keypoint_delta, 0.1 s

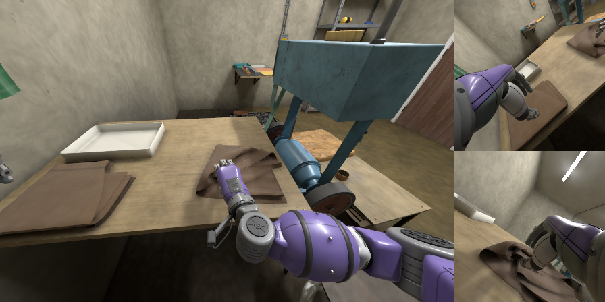R -21 362 336, -21 67 72, -18 -75 64, 32, tips 15 23 124, 21 70 126, 4 70 126, -12 71 122. L -422 213 166, 2 99 16, -13 16 -98, 40, tips 15 -19 125, 21 -74 125, 4 -74 125, -12 -75 122. Base. Head 0 37. Camera 422, 0 60 80, 100 0 0

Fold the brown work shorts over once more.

R498500501503504495502499502t500500500i500500500m500500500 L500500500499501496501499504t500500500 B500500500
